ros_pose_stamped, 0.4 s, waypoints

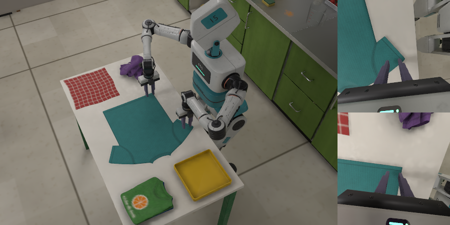R 384 -217 838, -1 -1 -100, -100 0 1, 33. L 298 128 841, 0 1 -100, -100 4 0, 32. Base. Camera 987 1259 2557, -29 -57 -77, -89 46 -1
right_pose: {position: {x: 0.3838, y: -0.2167, z: 0.8385}, orientation: {x: 0.706, y: -0.708, z: 0.000, w: 0.004}}
right_gripper: {position: 0.0331}
left_pose: {position: {x: 0.2976, y: 0.1278, z: 0.8414}, orientation: {x: -0.693, y: 0.721, z: 0.001, w: 0.003}}
left_gripper: {position: 0.0316}
base: {forward: 0.0000, left: 0.0000, turn_left: 0.000}

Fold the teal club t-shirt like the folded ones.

right_pose: {position: {x: 0.3822, y: -0.2180, z: 0.8371}, orientation: {x: 0.702, y: -0.712, z: -0.001, w: 0.007}}
left_pose: {position: {x: 0.2898, y: 0.1277, z: 0.8399}, orientation: {x: -0.703, y: 0.711, z: 0.002, w: 0.001}}
base: {forward: -0.0001, left: 0.0000, turn_left: 0.000}
